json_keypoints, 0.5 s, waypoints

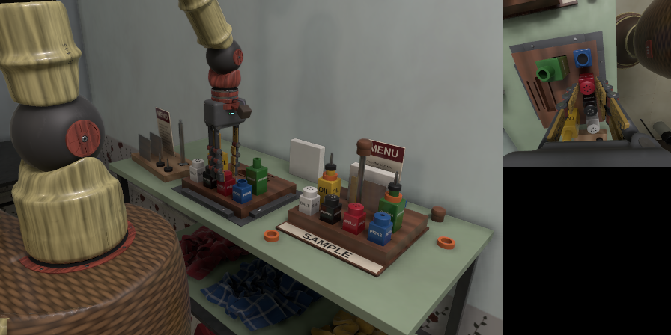R 442 -5 95, -1 0 -100, -95 32 1, 38. Base. Camera -282 -547 460, 78 50 -37, 54 -84 1
{"arm": {"points": [442.5, -5.8, 214.6, 469.3, -14.5, 94.3, 414.1, 3.9, 94.8]}, "base": [0.0, 0.0, 0.000]}

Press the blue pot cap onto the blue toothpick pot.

{"arm": {"points": [442.9, -6.4, 228.4, 472.1, -15.8, 108.2, 412.2, 4.2, 108.6]}, "base": [0.2, -0.9, 0.000]}
